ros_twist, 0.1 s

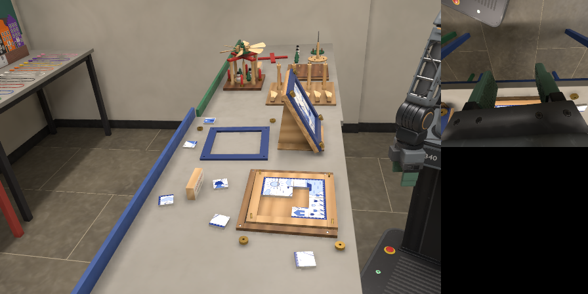R 334 -86 106, 0 0 -100, 82 57 0, 62. Base. Camera 1350 108 775, -65 -57 -50, -62 78 -9

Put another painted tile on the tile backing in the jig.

twist: {linear: {x: 0.000, y: 0.000, z: 0.000}, angular: {x: 0.00, y: 0.00, z: 0.00}}
gripper: {position: 0.062}
cmd_vel: {linear: {x: -0.148, y: 0.004}, angular: {z: -0.59}}
